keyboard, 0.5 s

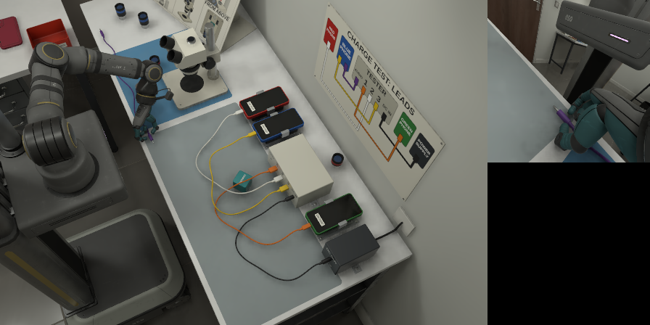R -309 1300 843, 25 93 -28, -68 -4 -74, 11, tips 14 23 90, 15 56 92, 6 37 63. Base. Camera 1300, 0 87 50, 100 0 0

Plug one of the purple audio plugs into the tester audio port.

> d1 f2 x7 thumb 0 5 0 index 0 -5 1
